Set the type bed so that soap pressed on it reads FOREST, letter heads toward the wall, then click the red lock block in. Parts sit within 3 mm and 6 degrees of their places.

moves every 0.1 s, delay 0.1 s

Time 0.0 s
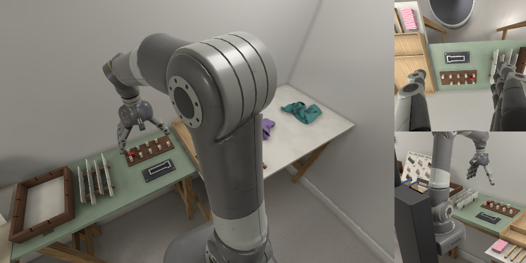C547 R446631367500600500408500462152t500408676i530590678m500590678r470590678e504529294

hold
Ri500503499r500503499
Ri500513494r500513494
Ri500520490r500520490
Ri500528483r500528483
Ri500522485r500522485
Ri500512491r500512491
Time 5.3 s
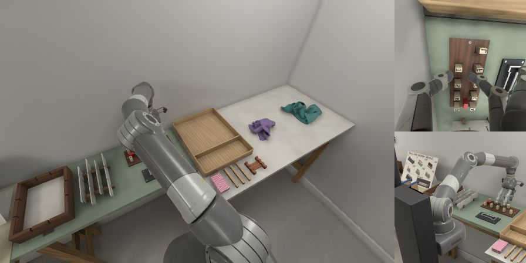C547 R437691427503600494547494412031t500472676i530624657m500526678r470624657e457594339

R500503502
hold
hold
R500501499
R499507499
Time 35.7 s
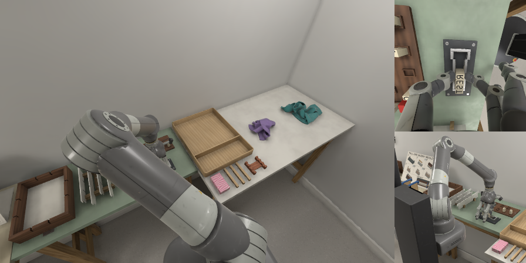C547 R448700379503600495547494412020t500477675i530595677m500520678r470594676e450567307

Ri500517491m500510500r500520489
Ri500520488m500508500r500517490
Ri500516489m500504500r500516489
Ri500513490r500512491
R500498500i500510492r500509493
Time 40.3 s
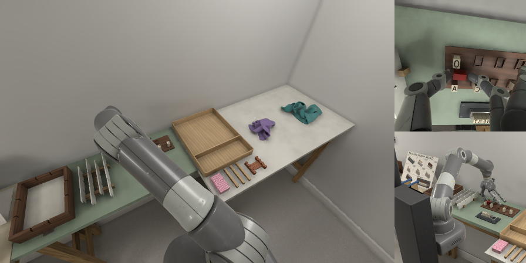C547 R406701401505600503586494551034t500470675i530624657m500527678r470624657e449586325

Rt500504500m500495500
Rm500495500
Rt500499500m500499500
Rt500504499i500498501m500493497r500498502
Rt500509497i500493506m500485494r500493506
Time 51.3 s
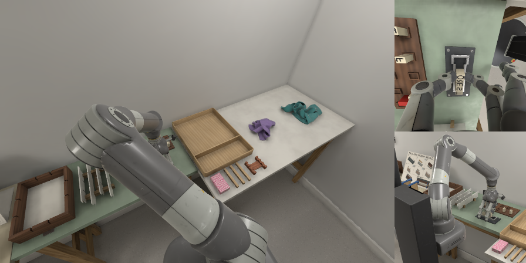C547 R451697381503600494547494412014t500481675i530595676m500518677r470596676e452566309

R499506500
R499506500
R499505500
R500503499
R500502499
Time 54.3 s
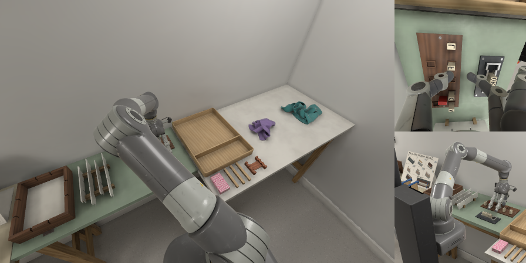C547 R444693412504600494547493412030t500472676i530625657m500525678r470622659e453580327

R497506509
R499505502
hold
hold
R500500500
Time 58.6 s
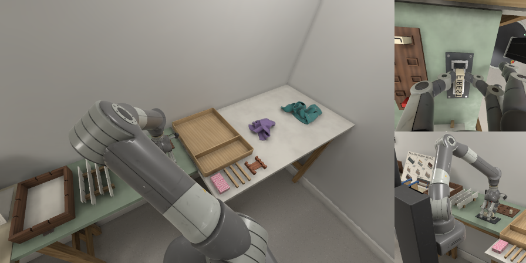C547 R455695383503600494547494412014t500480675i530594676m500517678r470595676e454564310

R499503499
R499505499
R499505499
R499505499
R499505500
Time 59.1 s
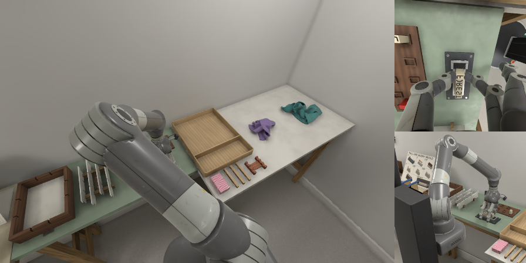C547 R455698382503600494547494412014t500480675i530594676m500517678r470595676e453565310

R499505500
R499505499
R499505499
R499504500
R500502500
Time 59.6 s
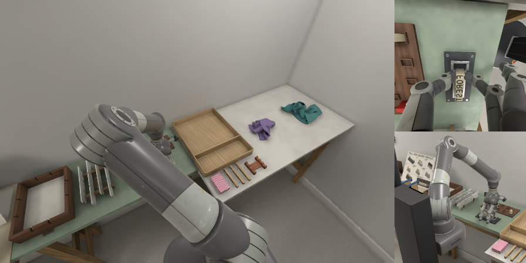C547 R454700382503600494547494412014t500480675i530594676m500517678r470595676e452567311

hold
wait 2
Rt500509497m500486495
Rt500503499m500496499
Rt500499500m500501500
Rt500498500m500502500
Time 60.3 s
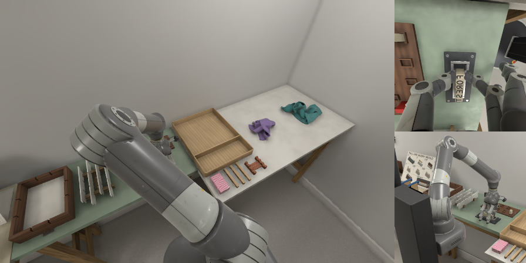C547 R454700382503600494547494412016t500479675i530594676m500518678r470595676e452567311

R500501500t500497500m500503500
Rt500495500i500502499m500504500r500502499
Rt500488500i500515492m500511500r500515492
Rt500490500i500517491r500522487
Rt500493500i500516490r500522486
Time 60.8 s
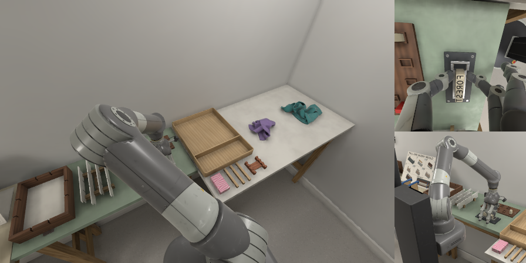C547 R454700382503600494547494412035t500470676i530606671m500528678r470608670e452567311

Ri500515489r500514490
R500497500i500513491r500509493
R500489500
R497481501i500505496r500503497
R484479507i500502498r500503497
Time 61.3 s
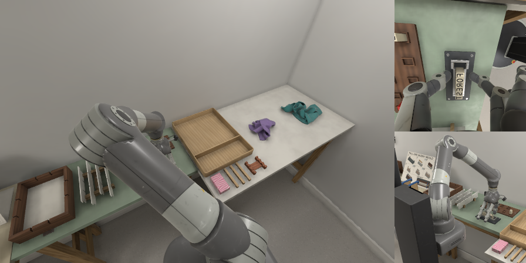C547 R453695383503600495547494412041t500467676i530623658m500531678r470622660e453565309

R470483515r500504497
R458492520500501500500
R452498522500502500500r500503497
R451500522500503500500r500501499
R451500522
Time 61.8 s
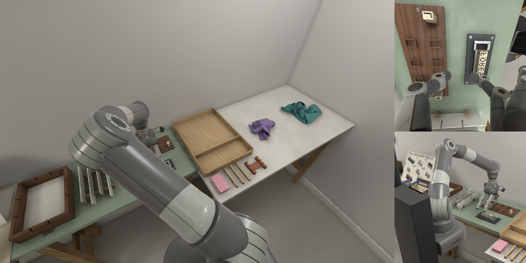C547 R431691393503600494544493410041t500467676i530624657m500531678r470625657e447575312

R452501522501502501500
R455502521501503501500
R464504517500503501500
R475507512500502501500
R487507507
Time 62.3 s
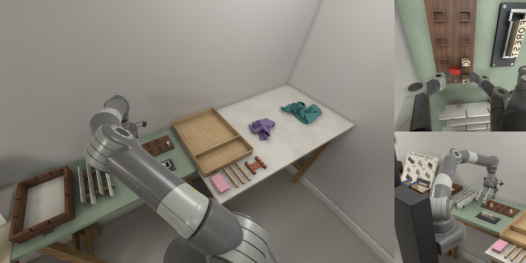C547 R410693403504600494540493409041t500467676i530624657m500531678r470625657e444592321

R496506503
hold
hold
hold
R500501500
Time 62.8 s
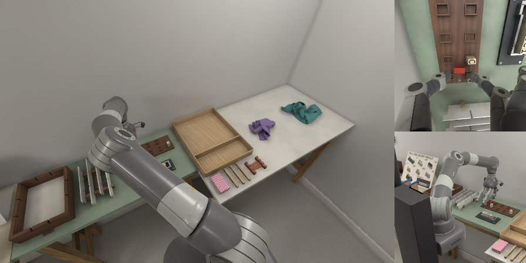C547 R409695404503600494540494409041t500467676i530624657m500531678r470625657e444593322

R501506500
R502511501
R502513502
R501512501
R501509500
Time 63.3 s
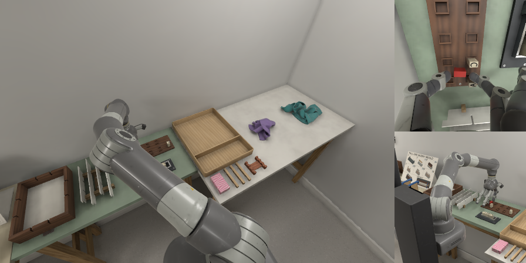C547 R410700404503600494540493409041t500467676i530624657m500531678r470625657e444596323

R500505500
R500503500
R500501500
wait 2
Rt500505500m500495500
hold
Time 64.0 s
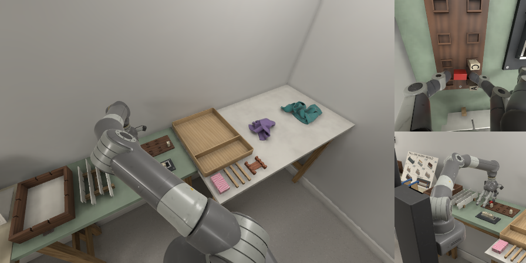C547 R410701404503600494540494409041t500467676i530624657m500531678r470625657e443597323

Rm500495500
Rt500505500m500495500
Rt500504500m500495500
Rt500504500m500495500
Rt500501500m500497499
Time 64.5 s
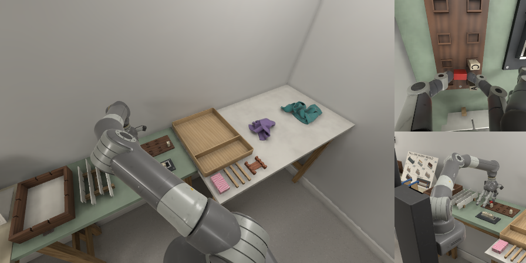C547 R410701404503600494540494409027t500473676i530624657m500524679r470625657e443597323

Rt500506498i500496504m500489496r500495504
Rt500511496i500493506m500482493r500493506
Rt500513495i500493506m500480492r500493506
R500496500t500514496i500492506r500492506
R500488500t500513496i500492506r500492506
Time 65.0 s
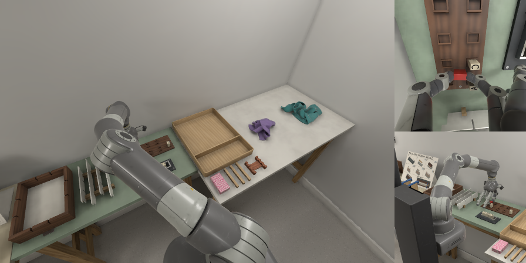C547 R410701404503600494540494409024t500475675i530617663m500522677r470617663e444596323

R505479499i500492506r500492506
R512472496i500492505m500480493r500492505
R525475491500499500500i500492505r500492505
R539486487500498500500i500493504r500492505
R549496484500498500500i500492504r500492505
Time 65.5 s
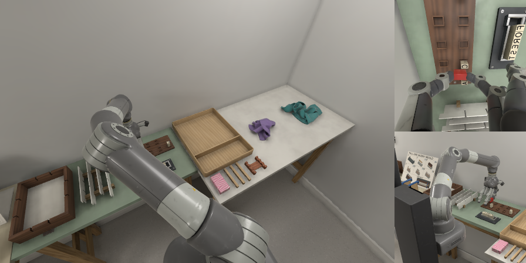C547 R420690401502600495541495409024t500475675i530605671m500522678r470605672e446582317

R551499483499498499500
R551499482499498499500i500494503
R551500483500498499500i500494502r500499500
R550501483500498499500
R549501483499498499500
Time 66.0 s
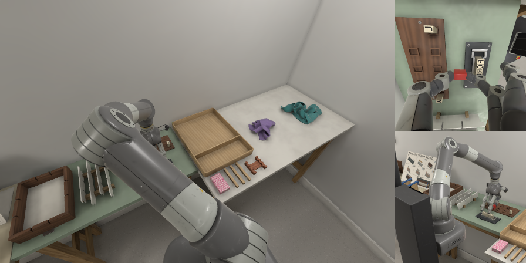C547 R450690389502600495545495411024t500475675i530594676m500522678r470599675e453567311

R539506486499498499500r500497501
R523514489
R509517493
R501512496
R499506499
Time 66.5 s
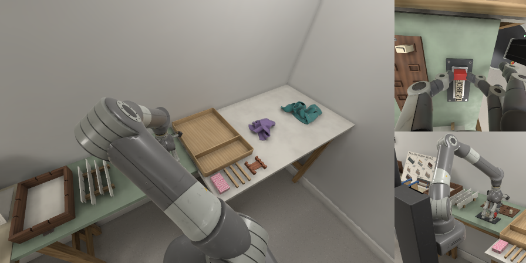C547 R459696385503600495547494412024t500475675i530594676m500522678r470596676e455564312

R499502500500499500500
hold
hold
hold
R499500499
R498502499
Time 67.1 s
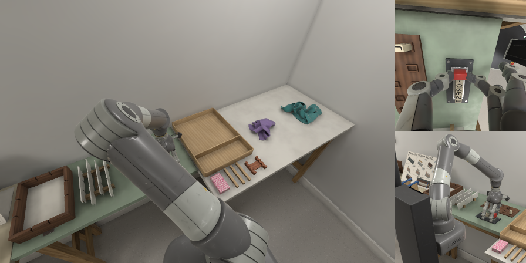C547 R459697385503600495547494412024t500475675i530594676m500522678r470596676e455565312

R498504498
R499505499
R499505500
R500505500
R500505500
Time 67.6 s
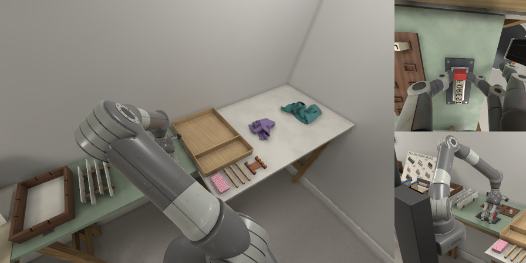C547 R458699384503600495547494412024t500475675i530594676m500522678r470596676e454566313

R500505500
R500503500
hold
hold
Rt500508497m500488496r500499500
Rt500501500m500498500r500499500
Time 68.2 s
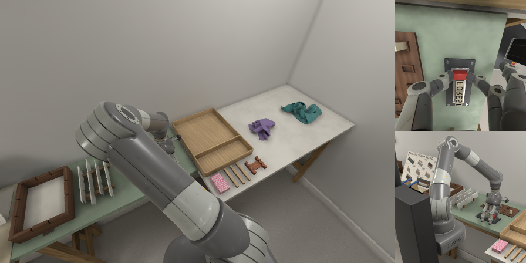C547 R458700384503600495547494412024t500475675i530594676m500522678r470596676e453567313

Rt500499500m500501500r500501500
Rt500497500m500502500r500501500
Rt500496500m500503500
Rt500495500i500506498m500505500r500505498
Ri500518491r500516491
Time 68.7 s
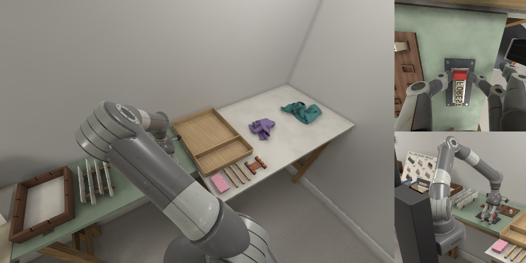C547 R458700384503600495547494412033t500470676i530595675m500526678r470597675e453567313

Ri500518490r500520488
Ri500516490r500519487
Ri500514489m500501500r500513490
R500497500i500511491r500508493
R500491500i500508494r500505496
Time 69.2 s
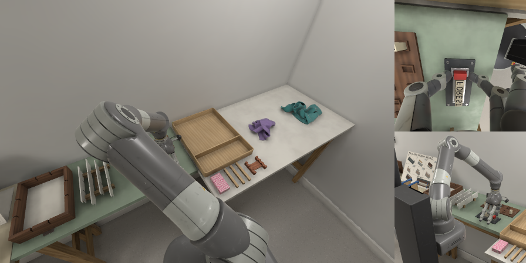C547 R458700384503600495547494412038t500468676i530618662m500530678r470621661e454567313

R500487501
R498489505
R495493510
R493498515
R492501515
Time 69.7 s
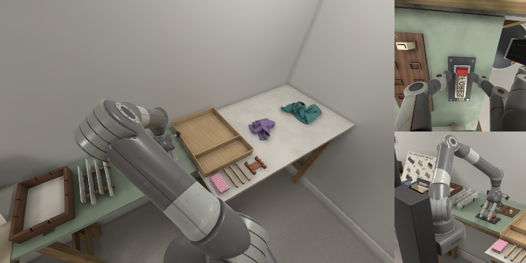C547 R456695387503600495547494412039t500468676i530624658m500530678r470624657e454567314

R495504510i500501499r500500499
R498505504
R500506501r500501499
R501507500
R500508500
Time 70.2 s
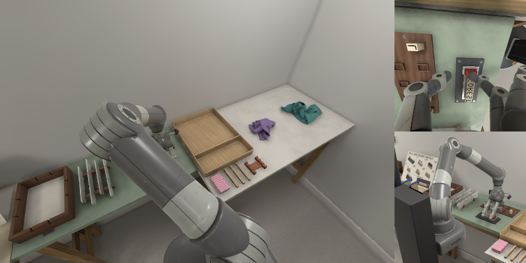C547 R454697391503600494547494412038t500468676i530623658m500529677r470625656e453570316

R500509500
R500509500
Rm500501502
Rm500501503
hold
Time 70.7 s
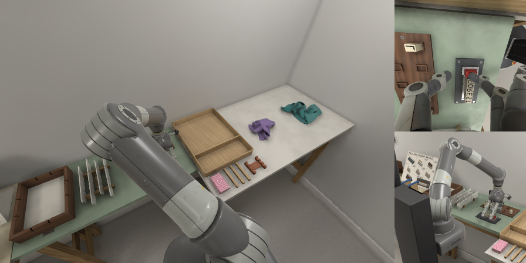C547 R454698391503600493547493412038t500468676i530623658m500530676r470625657e453570317

hold
R500501500t500492500m500510503
R500492500t500489500m500515503
R501480498m500517502
R503468495m500507500
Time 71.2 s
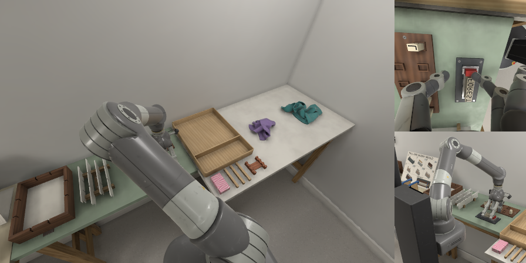C547 R455692391503600494547494412062t500459676i530623658m500544680r470625657e454567314

R507465488m500499499
R510466483
R510471482m500497499
R509478484
R506486489
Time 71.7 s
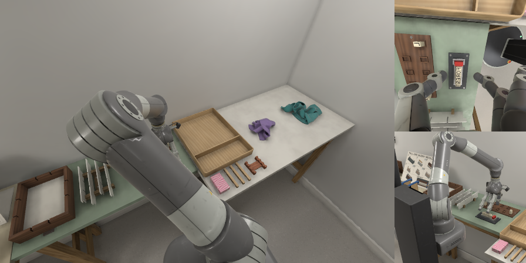C547 R459677383502600495547495412060t500457676i530623658m500541678r470625657e460554304

R503492494
hold
R501499500
hold
hold
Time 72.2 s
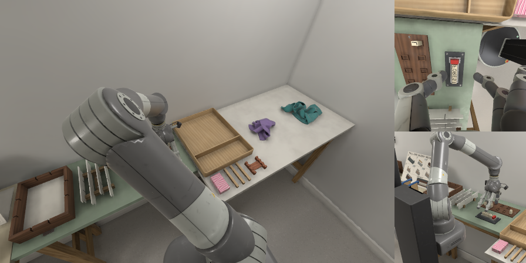C547 R460675381503600495547494412060t500457676i530623658m500541678r470625657e462552302

hold
hold
hold
hold
hold
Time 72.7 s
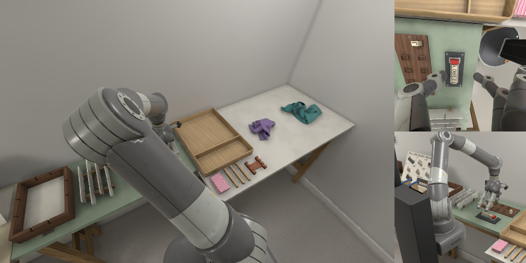C547 R460675381503600495547494412060t500457676i530623658m500541678r470625657e461552302

hold
hold
hold
hold
hold
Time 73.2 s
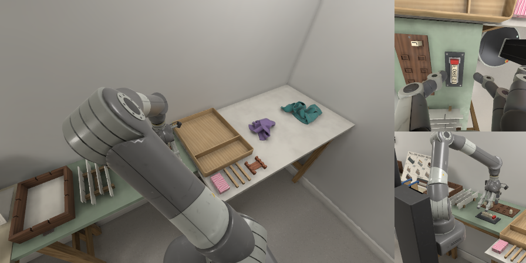C547 R460675381503600495547494412060t500457676i530623658m500541678r470625657e461552302

done
